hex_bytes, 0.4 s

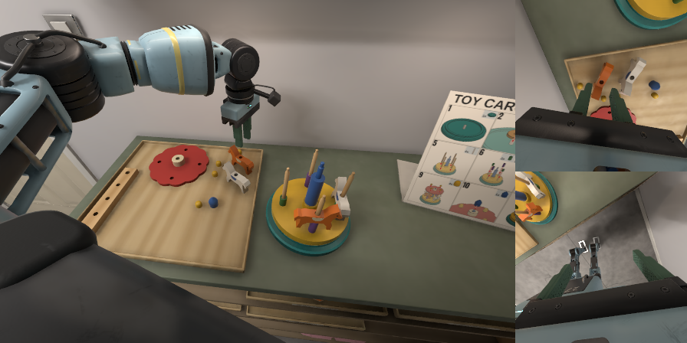R 304 126 6, 0 100 0, 92 0 -39, 110. L -41 362 482, 0 100 -1, -48 -1 -88, 32. Base. Head 23 46. Camera 490, 0 72 70, 100 0 0

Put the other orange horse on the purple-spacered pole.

80080080080080080000067C7EE8BE8117FFA96B45800800800800800
